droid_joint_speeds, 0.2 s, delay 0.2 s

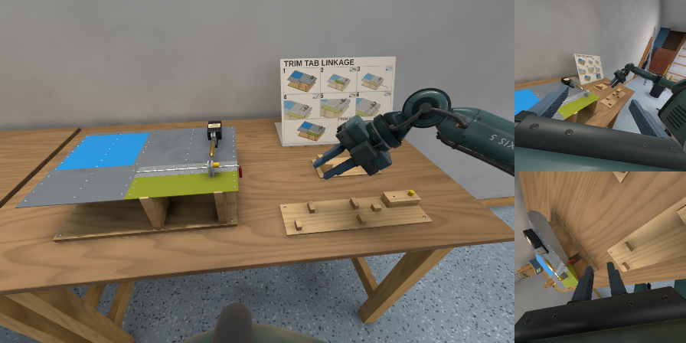R joints 73 64 -67 107 -74 64 67, 481 -191 136, 22 61 -76, -40 -65 -65, 25. L joints 2 38 59 134 -58 85 -18, 297 298 316, 57 -82 -7, -82 -58 1, 110. Torso joints 349. Base. Head -5 40. Camera 114 -7 447, 76 -7 -64, -9 -100 0

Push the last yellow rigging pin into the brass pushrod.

[-0.02, 0.41, -0.02, 0.05, -0.47, 0.26, -0.80, 0.77, 0.00, 0.00, 0.00, 0.00, 0.00, 0.00, 0.00, 0.00, 0.000, 0.000, 0.000, 0.00, 0.00, 0.00]
